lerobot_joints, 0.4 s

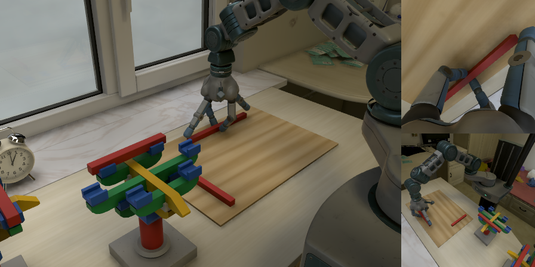R joints 48 -46 56 75 0 49 -3, 647 -145 25, 0 0 -100, 100 0 0, 13, tips 0 -15 158, 123 0 139, 0 17 158, -124 0 138. Torso joints 590. Base. Camera -33 565 568, 63 -59 -51, -68 -73 1
{"j1.pos": 48.2, "j2.pos": -45.6, "j3.pos": 56.2, "j4.pos": 75.1, "j5.pos": -0.2, "j6.pos": 48.7, "j7.pos": -2.6, "grip.pos": 8, "thumb_x.pos": 0.0, "thumb_y.pos": -15.3, "thumb_z.pos": 158.3, "index_x.pos": 123.5, "index_y.pos": 0.0, "index_z.pos": 138.6, "middle_x.pos": 0.0, "middle_y.pos": 16.8, "middle_z.pos": 158.1, "ring_x.pos": -124.2, "ring_y.pos": 0.0, "ring_z.pos": 138.0, "t1.pos": 590.3, "forward.pos": 0.0, "left.pos": 0.0, "turn_left.pos": 0.0}

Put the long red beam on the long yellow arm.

{"j1.pos": 48.3, "j2.pos": -45.6, "j3.pos": 55.4, "j4.pos": 75.4, "j5.pos": -0.2, "j6.pos": 49.2, "j7.pos": -2.6, "grip.pos": 0, "thumb_x.pos": 0.0, "thumb_y.pos": -11.5, "thumb_z.pos": 156.8, "index_x.pos": 120.4, "index_y.pos": 0.0, "index_z.pos": 141.7, "middle_x.pos": 0.0, "middle_y.pos": 11.9, "middle_z.pos": 155.8, "ring_x.pos": -120.2, "ring_y.pos": 0.0, "ring_z.pos": 141.9, "t1.pos": 590.3, "forward.pos": 0.0, "left.pos": 0.0, "turn_left.pos": 0.0}
